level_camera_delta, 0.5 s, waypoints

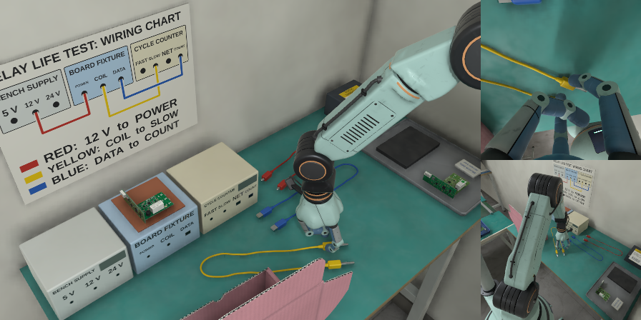R 179 851 686, 16 99 2, 98 -16 10, 31, tips 0 28 102, 18 10 147, -18 10 147. Base. Camera 1681, 0 67 74, 100 0 0

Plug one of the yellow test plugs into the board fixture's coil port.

R502515500500500500501t500500500i500500500m500500500 B500500500
